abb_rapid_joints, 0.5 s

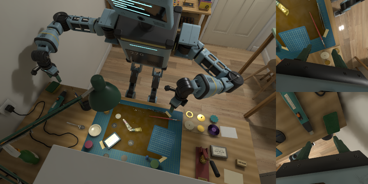R joints 100 92 -80 101 -91 85 22, 385 -567 896, -2 -1 -100, -22 -98 1, 74. L joints 94 62 -63 129 -94 102 -56, 394 274 934, 0 0 -100, -86 50 0, 68. Torso joints 408. Base. Camera 901 153 1760, -55 -13 -83, -27 96 3
T_ROB_R: MoveAbsJ [100.4,91.7,-80.5,101.0,-91.0,84.6,21.8], vmax, fine, tool0;
T_ROB_R: g_MoveTo 73.8;
T_ROB_L: MoveAbsJ [93.8,61.5,-63.2,128.6,-94.2,101.9,-56.0], vmax, fine, tool0;
T_ROB_L: g_MoveTo 68.1;
Set_torso [407.9];
Set_base [0.0,0.0,0.0];

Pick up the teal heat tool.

T_ROB_R: MoveAbsJ [100.4,91.5,-80.5,100.7,-91.0,84.6,21.8], vmax, fine, tool0;
T_ROB_L: MoveAbsJ [93.8,61.3,-63.3,128.4,-94.3,101.9,-56.0], vmax, fine, tool0;
Set_base [20.2,-22.4,6.0];
